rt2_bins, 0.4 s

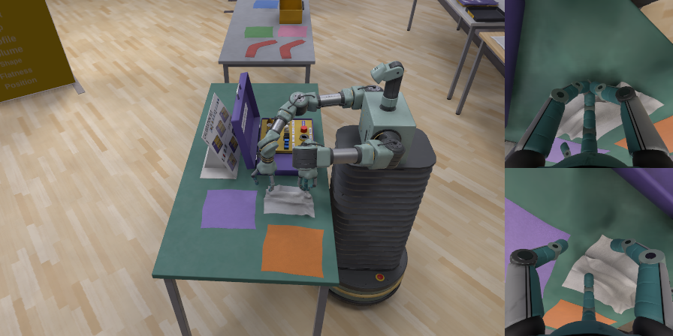R 552 90 52, 5 0 -100, -100 0 -5, 72, tips 0 -44 146, 39 22 146, -38 22 147. L 358 95 34, 3 1 -100, -88 47 -2, 1, tips 0 10 146, 6 -2 148, -8 -3 146. Base. Camera 475 1465 1354, 8 -75 -66, -100 -7 -4

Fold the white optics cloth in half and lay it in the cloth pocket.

0 123 121 118 134 128 130 162 128 132 128 123 125 127 132 125 128 128 128 128 128 128 128 183 128 128 128 128 128 128 128 128 128 128 128 128
